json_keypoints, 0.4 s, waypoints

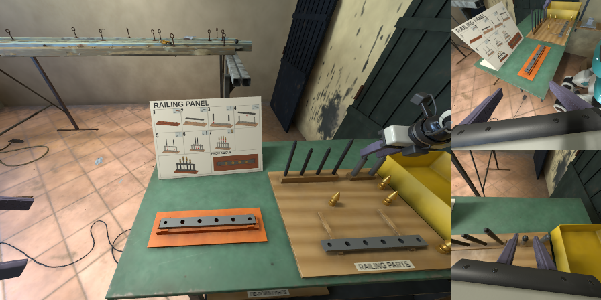R 602 -498 152, 57 -8 -82, -14 -99 0, 40. L 303 351 231, 43 -56 -71, -80 -61 0, 128. Base. Camera 156 -1 525, 78 -1 -63, -1 -100 0
{"right": {"points": [533.5, -488.3, 250.2, 605.7, -468.1, 151.8, 597.6, -527.3, 151.8]}, "left": {"points": [251.9, 418.3, 316.1, 244.0, 306.3, 230.9, 361.8, 395.9, 230.7]}, "base": [0.0, 0.0, 0.000]}

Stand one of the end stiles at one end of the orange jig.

{"right": {"points": [551.9, -490.0, 201.6, 624.0, -469.9, 103.3, 615.8, -529.0, 103.3]}, "left": {"points": [251.9, 418.3, 316.2, 244.0, 306.3, 231.0, 361.8, 395.9, 230.8]}}
